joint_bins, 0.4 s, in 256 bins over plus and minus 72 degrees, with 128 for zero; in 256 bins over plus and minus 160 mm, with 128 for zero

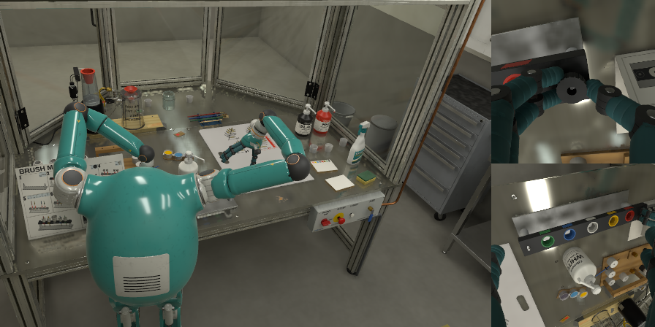R joints 74 131 -59 121 143 -83 -90, 244 -380 342, 4 41 -91, -20 90 39, 126, tips 0 -75 146, 12 74 147, -12 74 147. L joints 115 32 -101 123 -84 59 -159, 272 -2 127, 0 0 -100, -3 100 0, 18, tips 0 19 145, 12 -16 146, -12 -17 146. Torso joints 487. Base. Camera -1117 -80 1334, 79 -19 -58, -16 -98 11

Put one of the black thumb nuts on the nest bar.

128 128 128 128 128 128 128 255 128 128 128 128 128 128 128 128 128 128 128 128 128 128 128 128 63 128 132 128 128 123 128 128 122 129 128 128 128 128
